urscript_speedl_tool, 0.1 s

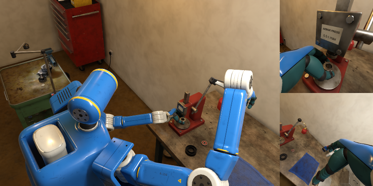R 377 629 646, 0 100 0, 81 0 58, 96, tips 15 -12 123, 21 106 124, 4 106 125. L 279 1104 1046, 76 65 -6, -8 0 -100, 31, tips 16 -22 124, 22 -67 126, 4 -69 125. Base. Camera 1254, 0 64 76, 100 -1 0

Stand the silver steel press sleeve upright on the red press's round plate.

speedl(in_tool([0.000, 0.000, 0.000, 0.00, 0.00, 0.00]), a=5) # right
rq_move(0) # right
set_thumb([0.000, 0.000, 0.000]) # right
set_index([0.000, 0.000, 0.000]) # right
set_middle([0.000, 0.000, 0.000]) # right
speedl(in_tool([0.000, 0.000, 0.000, 0.00, 0.00, 0.00]), a=5) # left
rq_move(161) # left
set_thumb([0.005, 0.026, 0.001]) # left
set_index([-0.001, -0.022, -0.004]) # left
set_middle([-0.002, -0.021, -0.004]) # left
set_base([0.000, 0.000, 0.00])
